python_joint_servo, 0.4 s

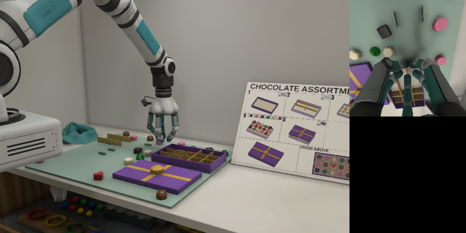R joints -6 47 85 0 47 61, 668 69 72, 0 -1 -100, 59 -81 0, 23, tips 0 -20 146, 19 -6 147, 11 16 147, -12 16 146, -19 -6 147. Torso joints 734. Base. Camera -185 -714 401, 74 64 -21, 65 -76 -1
arm.servo_j([-0.113, 0.828, 1.488, -0.008, 0.826, 1.065])
arm.gripper.move(0.023)
arm.move_thumb(0.000, -0.020, 0.146)
arm.move_index(0.019, -0.006, 0.147)
arm.move_middle(0.011, 0.016, 0.147)
arm.move_ring(-0.012, 0.016, 0.146)
arm.move_little(-0.019, -0.006, 0.147)
torso.move(0.734)
base.move(0.000, 0.000, 0.000)

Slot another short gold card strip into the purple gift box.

arm.servo_j([-0.267, 0.875, 1.401, 0.000, 0.862, 0.708])
arm.move_thumb(0.000, -0.019, 0.146)
arm.move_middle(0.011, 0.016, 0.146)
